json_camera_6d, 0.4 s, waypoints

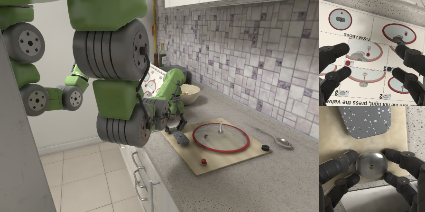R 70 111 1008, 2 91 41, -98 10 -15, 35, tips 18 -25 146, 18 26 147, -18 25 147, -18 -26 147. L -190 -133 1081, 42 69 59, -58 -30 76, 60, tips 18 38 146, 18 -38 146, -18 -38 146, -18 38 146. Base. Camera 1429, -3 -92 -39
{"right": {"position": [0.070, 0.111, 1.008], "rotation": [0.180, 0.402, -0.898, -0.983, 0.097, -0.154], "gripper": 0.035, "thumb": [0.018, -0.025, 0.146], "index": [0.018, 0.026, 0.147], "middle": [-0.018, 0.025, 0.147], "ring": [-0.018, -0.026, 0.147]}, "left": {"position": [-0.190, -0.133, 1.081], "rotation": [-0.701, 0.660, -0.271, -0.577, -0.301, 0.759], "gripper": 0.060, "thumb": [0.018, 0.038, 0.146], "index": [0.018, -0.038, 0.146], "middle": [-0.018, -0.038, 0.146], "ring": [-0.018, 0.038, 0.146]}, "base": [0.000, 0.000, 0.000]}

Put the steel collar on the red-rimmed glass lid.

{"right": {"position": [0.070, 0.111, 1.008], "rotation": [0.180, 0.402, -0.898, -0.983, 0.097, -0.154], "gripper": 0.023, "thumb": [0.018, -0.019, 0.145], "index": [0.018, 0.018, 0.145], "middle": [-0.018, 0.017, 0.145], "ring": [-0.018, -0.018, 0.145]}, "left": {"position": [-0.189, -0.133, 1.081], "rotation": [-0.693, 0.664, -0.280, -0.590, -0.299, 0.750], "gripper": 0.060, "thumb": [0.018, 0.038, 0.146], "index": [0.018, -0.038, 0.146], "middle": [-0.018, -0.038, 0.146], "ring": [-0.018, 0.038, 0.146]}, "base": [0.000, 0.000, 0.000]}
